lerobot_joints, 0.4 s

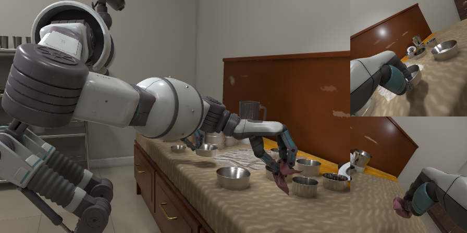R joints 40 78 -26 126 -3 -61 89, 689 -472 756, 47 -18 -86, 80 -31 51, 0, tips 19 39 152, 29 57 153, 6 58 153. L joints 42 56 -44 136 -7 -51 58, 572 139 651, 38 -13 -91, -87 30 -41, 0, tips 22 -48 153, 30 -67 154, 6 -69 154. Torso joints 288. Base. Camera 278 -1213 1012, 14 98 -16, 99 -14 1
{"right_j1.pos": 39.8, "right_j2.pos": 77.9, "right_j3.pos": -26.4, "right_j4.pos": 126.0, "right_j5.pos": -2.9, "right_j6.pos": -60.8, "right_j7.pos": 89.1, "right_grip.pos": 0, "right_thumb_x.pos": 18.9, "right_thumb_y.pos": 39.4, "right_thumb_z.pos": 152.2, "right_index_x.pos": 29.4, "right_index_y.pos": 57.3, "right_index_z.pos": 153.1, "right_middle_x.pos": 6.1, "right_middle_y.pos": 58.3, "right_middle_z.pos": 153.1, "left_j1.pos": 41.9, "left_j2.pos": 55.9, "left_j3.pos": -44.3, "left_j4.pos": 135.9, "left_j5.pos": -6.5, "left_j6.pos": -51.1, "left_j7.pos": 58.2, "left_grip.pos": 0, "left_thumb_x.pos": 22.1, "left_thumb_y.pos": -48.5, "left_thumb_z.pos": 152.8, "left_index_x.pos": 30.2, "left_index_y.pos": -67.3, "left_index_z.pos": 154.4, "left_middle_x.pos": 5.8, "left_middle_y.pos": -68.6, "left_middle_z.pos": 154.5, "t1.pos": 288.0, "forward.pos": 0.0, "left.pos": 0.0, "turn_left.pos": 0.0}

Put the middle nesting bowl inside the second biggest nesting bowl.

{"right_j1.pos": 39.7, "right_j2.pos": 78.0, "right_j3.pos": -26.4, "right_j4.pos": 126.0, "right_j5.pos": -2.9, "right_j6.pos": -60.7, "right_j7.pos": 89.3, "right_grip.pos": 0, "right_thumb_x.pos": 24.5, "right_thumb_y.pos": 64.6, "right_thumb_z.pos": 143.5, "right_index_x.pos": 28.5, "right_index_y.pos": 42.3, "right_index_z.pos": 146.2, "right_middle_x.pos": 6.8, "right_middle_y.pos": 51.6, "right_middle_z.pos": 149.4, "left_j1.pos": 53.9, "left_j2.pos": 47.4, "left_j3.pos": -51.6, "left_j4.pos": 133.7, "left_j5.pos": 2.2, "left_j6.pos": -54.2, "left_j7.pos": 47.9, "left_grip.pos": 0, "left_thumb_x.pos": 25.1, "left_thumb_y.pos": -74.5, "left_thumb_z.pos": 141.8, "left_index_x.pos": 29.2, "left_index_y.pos": -50.3, "left_index_z.pos": 146.4, "left_middle_x.pos": 6.6, "left_middle_y.pos": -59.6, "left_middle_z.pos": 150.5, "t1.pos": 288.0, "forward.pos": 0.0, "left.pos": 0.0, "turn_left.pos": 0.0}
